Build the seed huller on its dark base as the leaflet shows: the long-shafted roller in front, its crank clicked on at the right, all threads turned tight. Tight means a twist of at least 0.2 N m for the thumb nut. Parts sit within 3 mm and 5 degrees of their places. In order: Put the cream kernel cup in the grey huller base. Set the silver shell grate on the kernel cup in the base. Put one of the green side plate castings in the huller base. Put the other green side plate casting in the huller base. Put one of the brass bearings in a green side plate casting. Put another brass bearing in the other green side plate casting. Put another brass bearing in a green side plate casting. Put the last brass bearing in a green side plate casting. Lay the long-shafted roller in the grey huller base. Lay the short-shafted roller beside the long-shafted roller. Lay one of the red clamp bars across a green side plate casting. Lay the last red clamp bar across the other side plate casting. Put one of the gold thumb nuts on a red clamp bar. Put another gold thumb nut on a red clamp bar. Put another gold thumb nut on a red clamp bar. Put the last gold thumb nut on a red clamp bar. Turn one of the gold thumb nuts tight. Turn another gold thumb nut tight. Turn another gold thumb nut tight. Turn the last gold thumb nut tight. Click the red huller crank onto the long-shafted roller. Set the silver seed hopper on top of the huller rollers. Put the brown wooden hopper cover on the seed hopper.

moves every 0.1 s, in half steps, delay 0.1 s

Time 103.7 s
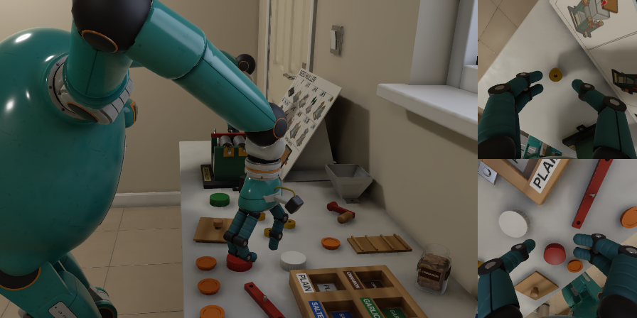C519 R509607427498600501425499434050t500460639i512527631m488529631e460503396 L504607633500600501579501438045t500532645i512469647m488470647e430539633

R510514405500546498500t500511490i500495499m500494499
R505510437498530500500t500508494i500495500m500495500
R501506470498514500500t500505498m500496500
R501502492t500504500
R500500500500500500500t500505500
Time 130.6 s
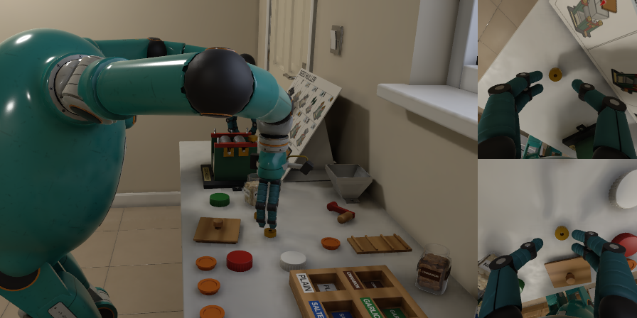C519 R517608473499600500475500403044t500469645i512530647m488530646e491527407 L504607633500600501579501438045t500532645i512469647m488470647e430539633

hold
hold
R500490500500502500500
R502484500500502502500
R502488500
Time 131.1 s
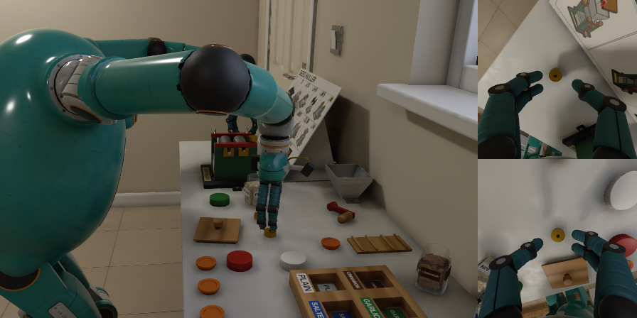C519 R517607473499600500474500403044t500469645i512530647m488530646e491526407 L504607633500600501579501438045t500532645i512469647m488470647e430539633

hold
hold
hold
R500518502502500498500
R500536504t500504500i500495500m500497501
R498542502t500505500m500496501
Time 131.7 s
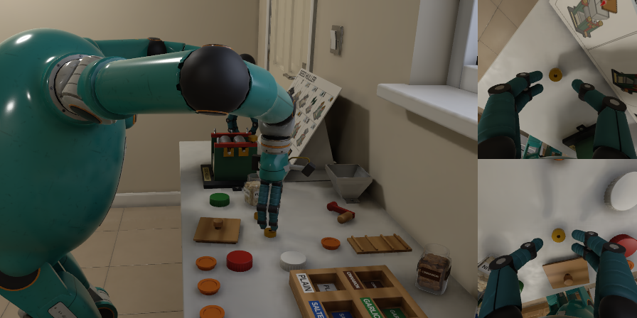C519 R517610474499600501474500403043t500469645i512529647m488530646e492527407 L504607633500600501579501438045t500532645i512469647m488470647e430539633

R500536500t500508500i500492500m500492500
R500524500t500512500i500487500m500487500
Rt500512500i500487500m500487500
Rt500502499i500498499m500498499
Rt500506498i500495498m500495498
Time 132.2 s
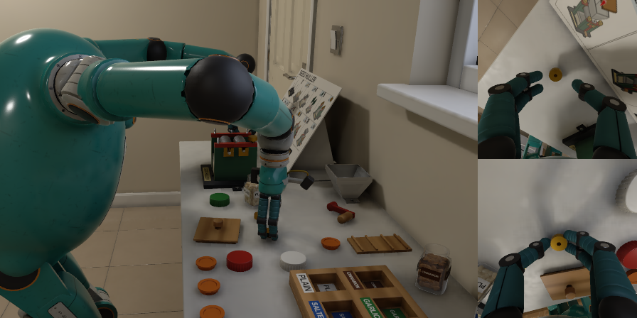C519 R517615473499600500474500404019t500481646i512517647m488518647e493530408 L504607633500600501579501438045t500532645i512469647m488470647e430539633

Rt500512495i500491496m500491496
Rt500516494i500488496m500487496
R500502500500498500500
R500498500
R500478500
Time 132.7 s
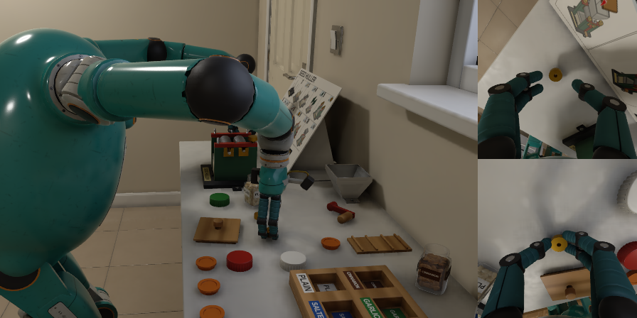C519 R517615474499600500475500403016t500484645i512516646m488518646e493530408 L504607633500600501579501438045t500532645i512469647m488470647e430539633

R498458504t500512496i500492498m500490497
R492450519500494500500t500509496i500494498m500491497
R482452542500488500500
R468452575500478500500
R459450600500470500500i500493498e556520561
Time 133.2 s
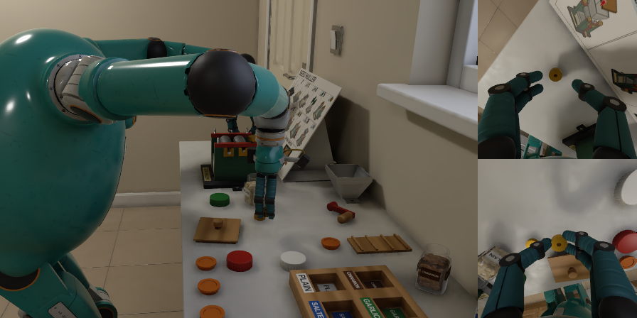C519 R513603483500600501484501401016t500483645i512516646m488518646e496529411 L504607633500600501579501438045t500532645i512469647m488470647e430539633

R454450611500466500500e563520581
R452450615500466500500e565520601
R452450615500466500500
R450454615500466502500
R452452615500466500500
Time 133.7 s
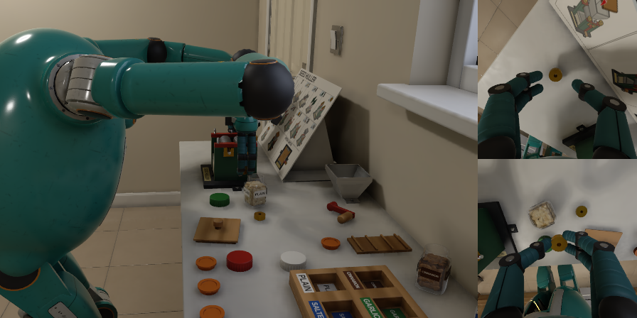C519 R500589513500600500516500401016t500483644i512516646m488518646e512534439 L504607633500600501579501438045t500532645i512469647m488470647e430539633

R452450613500466500500
R452452613500466500500e516482633
R454454611500466500500
R460466596500470500500
R468480573502478500500
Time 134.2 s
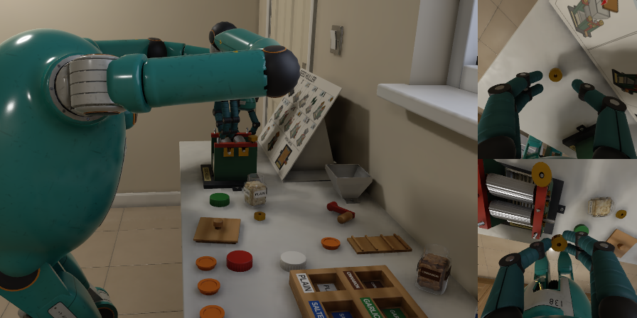C519 R488577542500600499545499411016t500483644i512516646m488518646e516530474 L504607633500600501579501438045t500532645i512469647m488470647e430539633

R481504540502488500500t500509497
R495520514
R500518502
hold
hold
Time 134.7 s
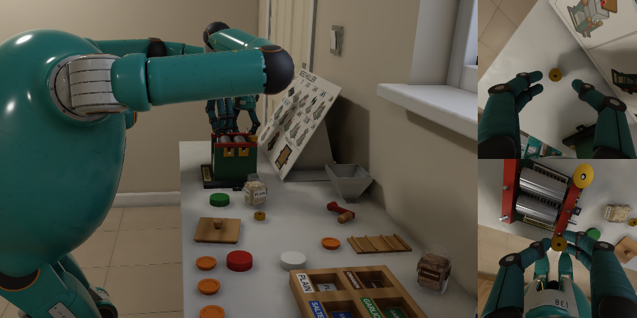C519 R485579548500600500550500413016t500483645i512516646m488518646e515532480 L504607633500600501579501438045t500532645i512469647m488470647e430539633

hold
hold
R502506500498500502500
R502510502498500504500
R502510502498498504500
R502508500
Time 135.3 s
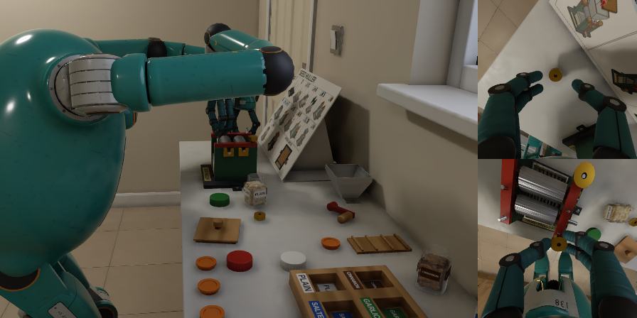C519 R486581548498600499550500414016t500483645i512516646m488518646e515533480 L504607633500600501579501438045t500532645i512469647m488470647e430539633

R500508500
R500508500
R500510500
R500510500
R500510500
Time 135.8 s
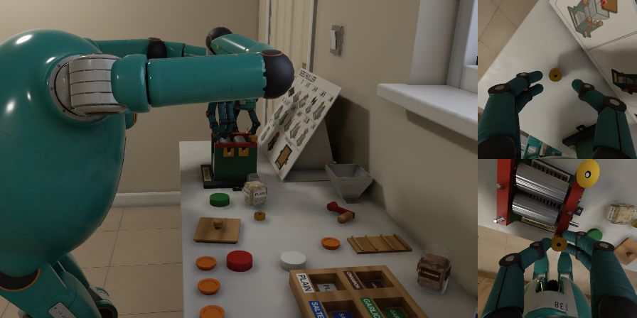C519 R486583548498600499551500414016t500483645i512516646m488518646e515534480 L504607633500600501579501438045t500532645i512469647m488470647e430539633

R500510500
R500510500
R500506500
Rt500510496
Rt500512495i500492497m500489496
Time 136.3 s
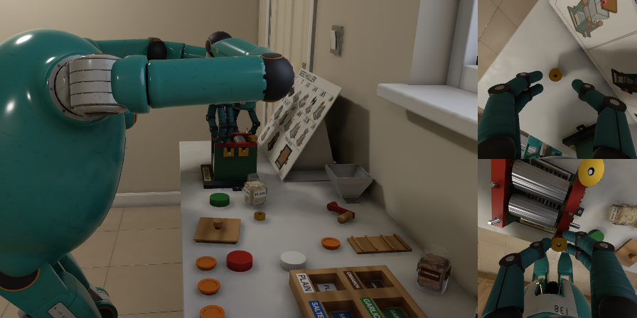C519 R486585548498600499551500414016t500483645i512515646m488518646e515535480 L504607633500600501579501438045t500532645i512469647m488470647e430539633

Rt500513495i500491497m500488496
Rt500514494i500490496 L500506500
L498522500
Rm500487496 L498536502t500496500i500505500m500505500
Rt500512495i500492497m500489496 L500540502500498500500
Rt500513495i500491497m500488496 L500534500t500490500i500510500m500510500
Rm500487496 L500520500t500489500i500512500m500512500
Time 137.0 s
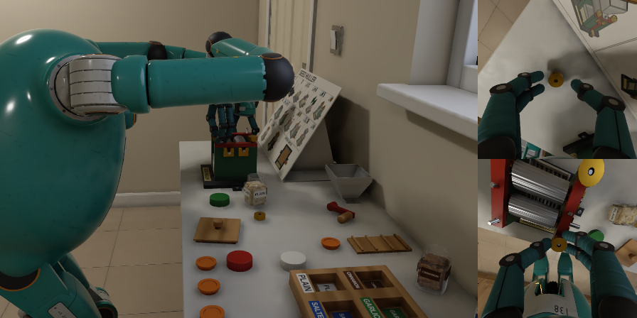C519 R486585548498600499551500414015t500484644i512515646m488517646e515535480 L504614633500600501579501439037t500528645i512474647m488474647e430543633

Lt500489500i500512500m500512500
Rm500488496 Lt500499500i500501500m500502500
Rt500509497i500494498m500491497 Lt500493498i500505498m500506498
Rt500511496i500493498m500490497 Lt500487495i500509496m500510496
Rt500508498i500495499m500493498 Lt500484494i500512496m500513496
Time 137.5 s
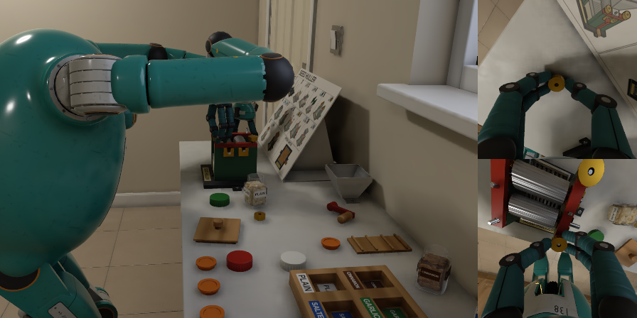C519 R486585548498600499551500414016t500483645i512515646m488517646e515535480 L504616633499600501579501439017t500518645i512484646m488483646e430544633

Rt500502499i500499499m500498499 Lt500487495m500512496
Rt500499500i500501500m500501500 Lt500487495m500513496
Rt500498500i500502500m500502500 Li500511496
Rt500497500i500503500m500503500
Rt500495500i500506500m500505500
Rt500492500i500508500m500507500
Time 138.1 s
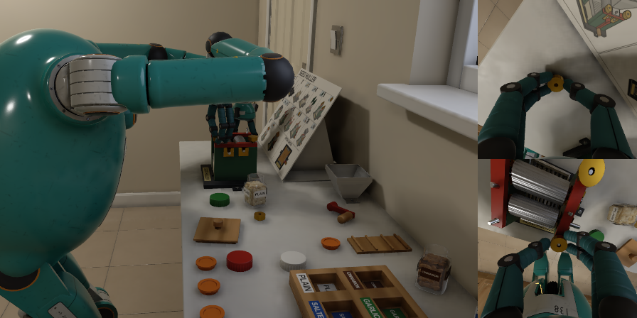C519 R486585548498600499551500414024t500479645i512519646m488521646e515536480 L504616633499600501579501439014t500516645i512485646m488484646e430544633

Rm500505500
hold
hold
R500494500i500501500 L500494500
R500474500500502500500 L500476500
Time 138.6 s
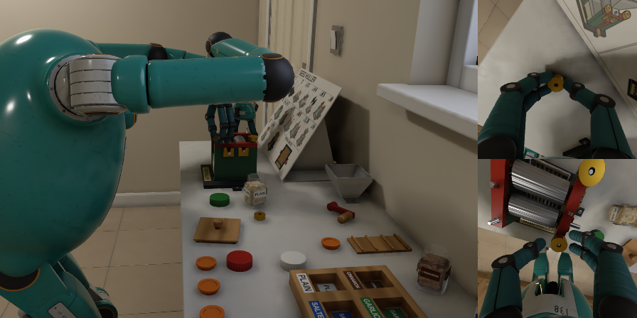C519 R486585548498600499551500414036t500473645i512526646m488526646e515535480 L504615633499600501579501439014t500517645i512485646m488485646e430543633

R502454500500504500500t500495500i500505500m500504500 L499458494
R502446498500508500500 L500450480
R507454485500514500500 L502448460
R520476458500520500500 L506444429
R534500431500526500500 L506440403
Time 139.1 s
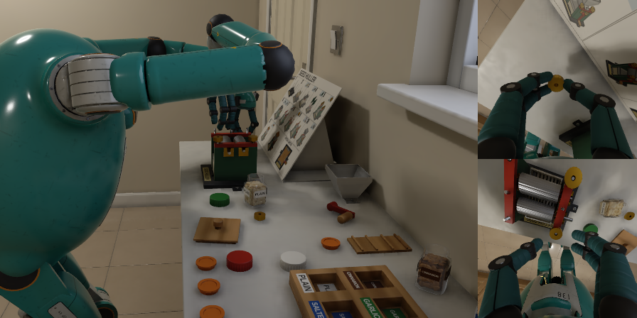C519 R488574544498600499541500409044t500468645i512530646m488530647e515529475 L504602624500600501579500439014t500517645i512485646m488485646e430537633

R544516408500530500500 L506440391
R549524395500530500500 L506440391
R551532391498532500500e487502375 L506440389
R551534393498532498500e475496378 L506440391
R549538395498532498500 L504442391
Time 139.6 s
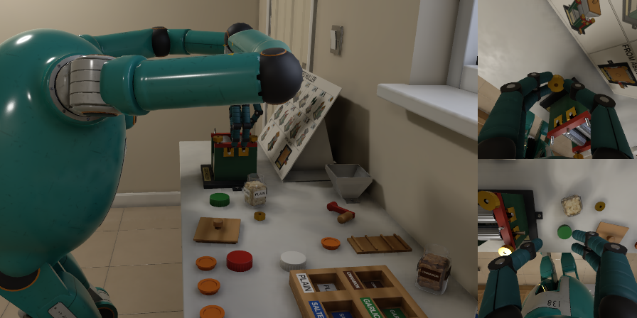C519 R501581517498600500513500401045t500468645i512531646m488530647e513530443 L506586594500600501579501439014t500517645i512485646m488485646e438528625

R547544397500532500500 L505448399
R546556404500534500500 L503466417
R539564418500532498500 L505482441
R524574450500528498500 L502506472
R510576477498524500500 L501518492
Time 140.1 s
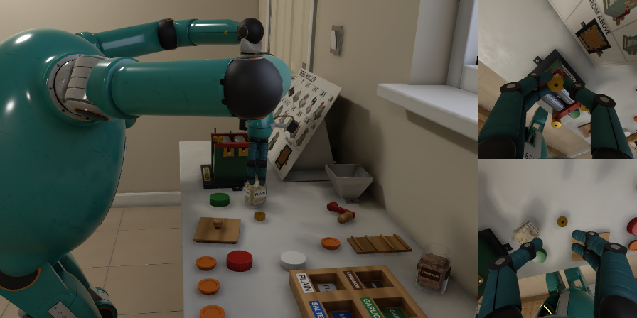C519 R511596494499600501483500401045t500468645i512531646m488530647e503532420 L507578575500600501579501439014t500517645i512485646m488485646e445524616

R503564494498518500500 L500516502
R502544500500512498500
R500522500
hold
hold
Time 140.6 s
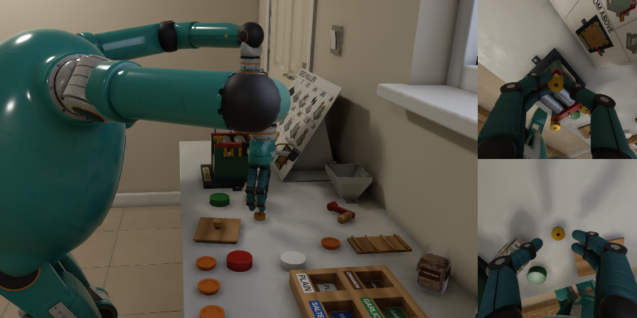C519 R512607493499600500474500403045t500468645i512531646m488530647e503536420 L507580575500600501579501439014t500517645i512485646m488485646e445525616

hold
L500502500498500500500
L500506500494500497500
L500508502491500493500
L498510504493500495500
L498510502
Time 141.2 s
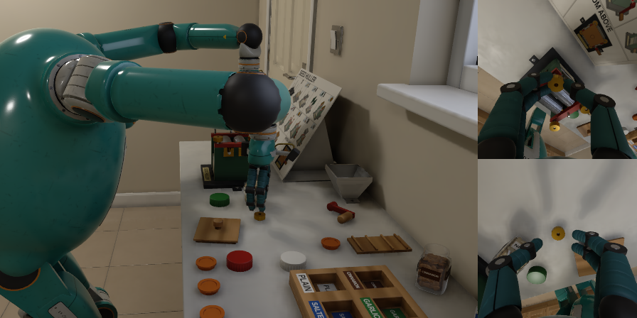C519 R512607493499600500474500403045t500468645i512531646m488530647e503536420 L507582575503600496579495439014t500517645i512485646m488485646e443527619

L500508500
L500508498
L500512500
L500498500
L502490500
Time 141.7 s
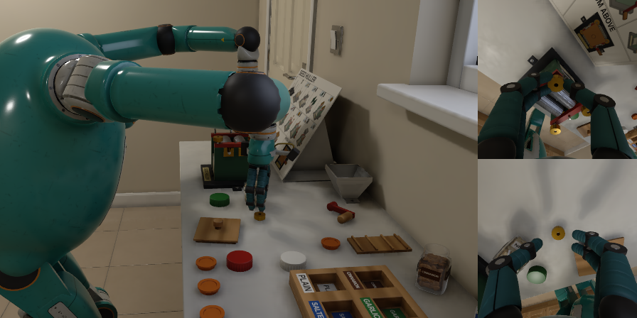C519 R512607493499600500474500403045t500468645i512531646m488530647e503536420 L507584575503600496579495439014t500517645i512485646m488485646e443528620

hold
hold
hold
hold
hold
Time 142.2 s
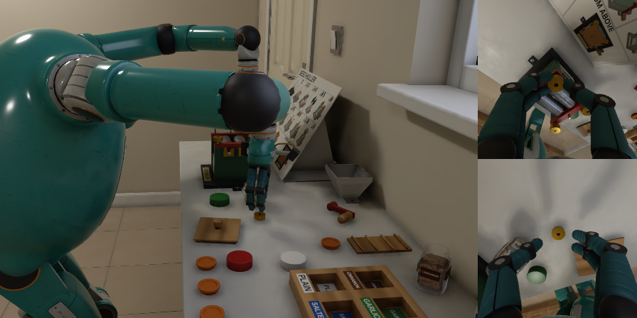C519 R512606493499600500474500403045t500468645i512531646m488530647e503536420 L507583575503600496579495439014t500516645i512485646m488484646e443527619

L502500498498500500500
hold
L502500496
L500502496
L498502498
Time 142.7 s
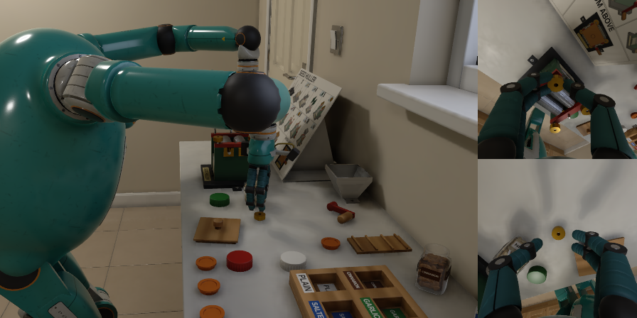C519 R512606493499600500474500403045t500468645i512531646m488530647e503536420 L507583575503600495579495439014t500516645i512485646m488484646e443528619

hold
L500500500
L500502502
L500506502i500510497m500513495
L500510500
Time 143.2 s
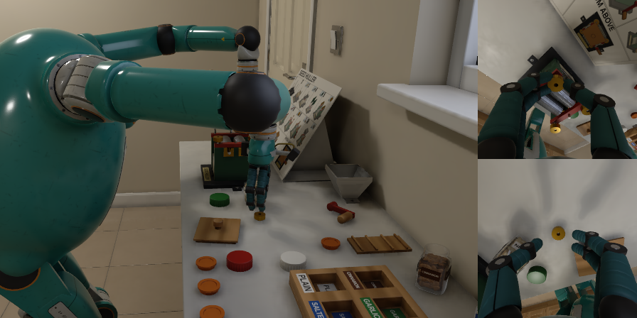C519 R512607493499600500474500403045t500468645i512531646m488530647e503536420 L507583575503600495579494439014t500516645i512485646m488484646e443528620

L500512498
L500512498
L500510498
hold
hold
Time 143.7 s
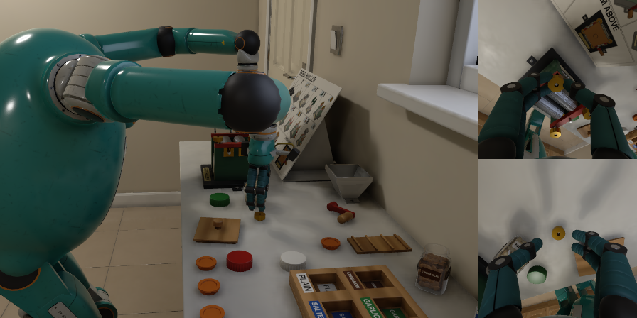C519 R512606493499600500474500403045t500468645i512531646m488530647e503536420 L507586575503600495579495439014t500517645i512485646m488485646e443529620

R502518500
R504536500t500504500i500496500m500496500
R504540500m500495500
R502536498t500508500i500492500m500492500
R500520500t500511500i500489500m500488500
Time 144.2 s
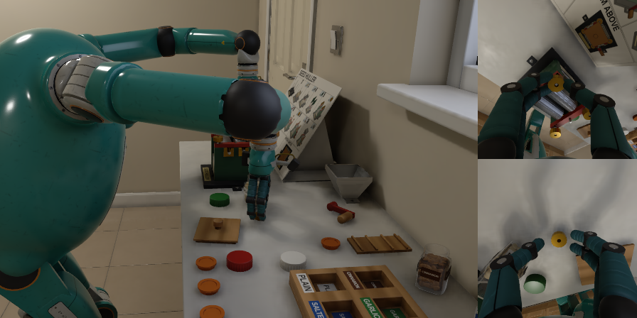C519 R512614493499600500474500403036t500473645i512526646m488525647e504540421 L507586575503600495579495439014t500517645i512485646m488485646e443529620

R500506500t500511500i500489500m500488500
Rt500511500i500489500m500490500
Rt500505499i500496499m500495499
Rt500510496i500493497m500492497
Rt500515493i500490496m500488495 Lt500489496i500507498m500509497
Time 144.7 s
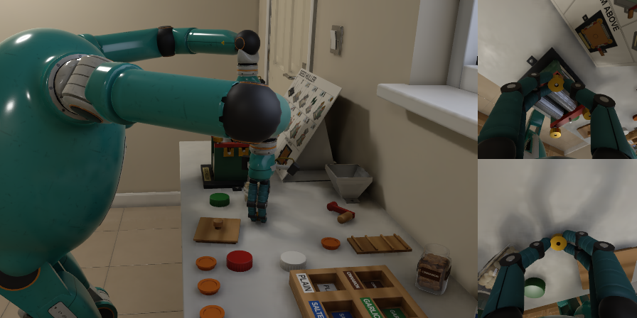C519 R512615493499600500474500403016t500482645i512516646m488516647e504540421 L507586575503600495579495439014t500517645i512485646m488485646e443529620

Lt500496499i500502499m500503499
Rt500515494i500489496m500487495 Lt500501500i500499500m500499500
Lt500502500i500498500m500498500
Lt500503500i500497500m500497500
Lt500504500i500496500m500496500
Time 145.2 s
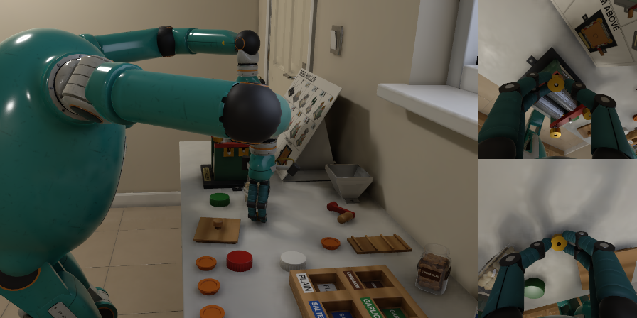C519 R512615493499600500474500403014t500484645i512516646m488515646e504540421 L507586575503600495579495439020t500519645i512482646m488482646e443529620

Lt500508500i500491500m500491500
Li500490500
Li500493500
Li500498500
R500498500 L500498502t500501500
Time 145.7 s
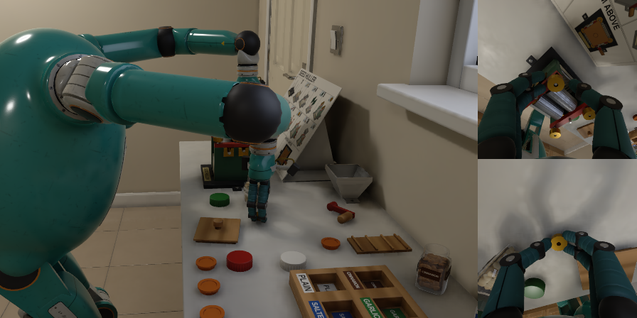C519 R512615493499600500474500403014t500484645i512516646m488515646e504540421 L506586575503600495579495439036t500527645i512473646m488474646e443529620

R500478500 L500484502
R500452500500498500500 L496466504
R500420500500492500500 L484458520500498502500
R500398500500486500500 L469460539502496502500
R498390504500482500500 L453454560502492502500
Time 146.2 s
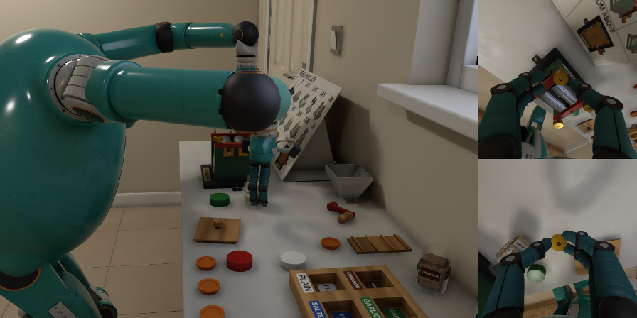C519 R512599493499600500479500402014t500484645i512516646m488515646e503533420 L503578579502600496580495441037t500527645i512473646m488473646e440525623

R493394513500478500500 L440448576502490504500
R483412540500474502500e519476536 L435446582504488504500
R474430571500472502500e538488569 L433446584504488504500
R466452593500472500500 L435448582504488504500
R461468608500472500500 L440452576502490504500
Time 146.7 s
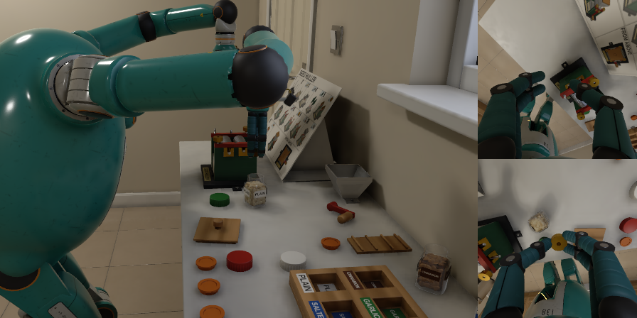C519 R507577507499600500504500400014t500484645i512516646m488515646e509528433 L486563601500600499586499450037t500527645i512473646m488473646e421518636

R458480614500474500500 L455462558502492504500
R456490614500474500500 L471476539
R456496614500474500500 L486488519502498502500
R458500614500476500500
R456502614500476500500e493496623
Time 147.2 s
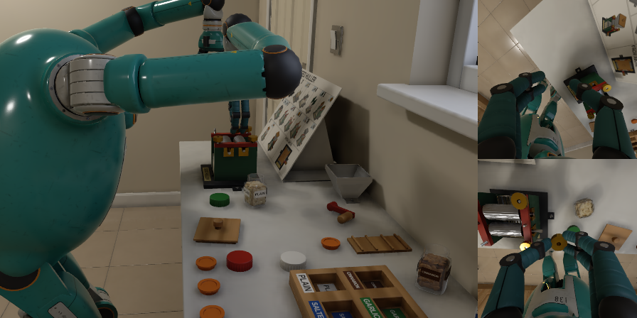C519 R495574538499600499528500404014t500484645i512516646m488515646e516531468 L479557610499600500588501453037t500527645i512473646m488473646e413516640

R456500616502476500500
R458500614502478500500
R459506608502478500500
R466508591502482500500
R474512569502486498500
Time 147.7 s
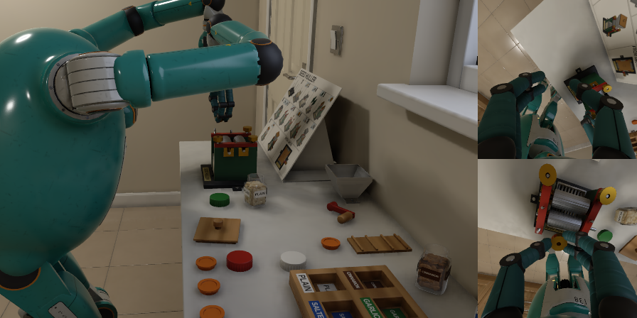C519 R484575567499600499547500412014t500484645i512516646m488515646e509530498 L479558610499600500588501453037t500527645i512473646m488473646e413515640

R485520539502492498500 L500498498
R495524514
R500518502
hold
hold
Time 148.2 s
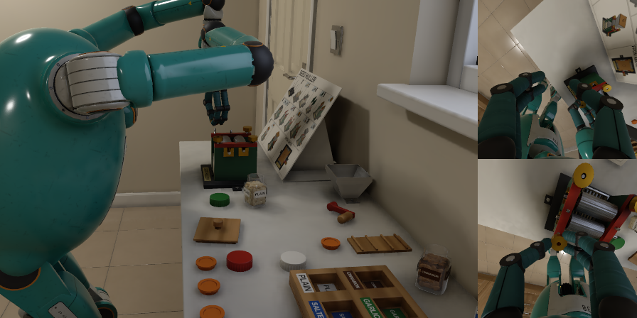C519 R482579573500600500550500413014t500484645i512516646m488515646e506532503 L479557610499600500588501453037t500527645i512473646m488473646e413515640

hold
R502504500
R502508500500500502500
R500510498
R500508500
R500508500
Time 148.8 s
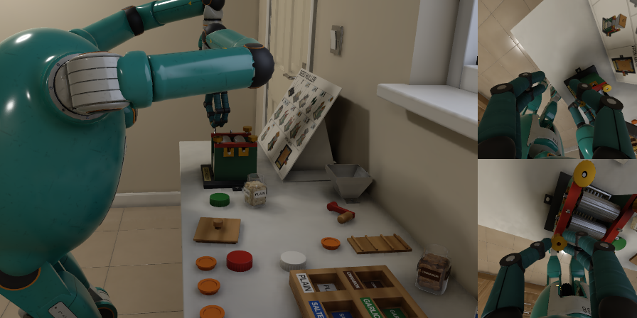C519 R482581572499600500550500413014t500484645i512516646m488515646e507533502 L479557610499600500588501453037t500527645i512473646m488473646e413515640

R500508500
R500508500
R500510500
R500512500
R500512500
